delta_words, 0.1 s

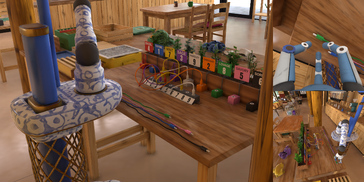R -336 624 1913, -3 100 3, 60 4 -80, 32, tips 0 -30 146, 18 11 147, -18 10 147. Base. Camera 1505, -2 38 93, 100 4 0

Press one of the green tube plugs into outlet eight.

R right 0 close 2t500500500i498499500m502499500 B500500500
